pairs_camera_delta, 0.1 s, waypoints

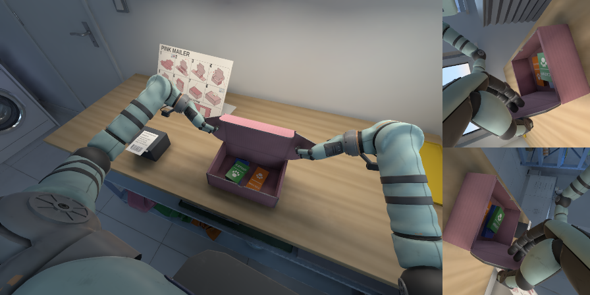R 255 6 555, -20 -10 97, -94 31 -16, 25, tips 13 16 104, 17 53 105, 4 53 105. L -30 -77 639, 67 14 73, -45 -70 56, 19, tips 13 -23 104, 17 -54 105, 4 -55 105. Base. Head 27 46. Camera 1410, -4 -64 -77

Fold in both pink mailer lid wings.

R: position x=-6 y=+4 z=-4 rotation rx=+0.0 ry=+1.0 rz=+1.3 grip=-4 thumb thumb_x=+0 thumb_y=+1 thumb_z=+0 index index_x=+0 index_y=-4 index_z=+0 middle middle_x=+0 middle_y=-3 middle_z=+0 | L: position x=+1 y=+7 z=-5 rotation rx=+0.0 ry=-0.3 rz=-0.5 grip=-15 thumb thumb_x=+1 thumb_y=-12 thumb_z=-3 index index_x=+0 index_y=+6 index_z=-2 middle middle_x=+0 middle_y=+1 middle_z=-1 | base forward=+0 left=+0 turn_left=-0.1 | head pan=-0.2 tilt=+0.0
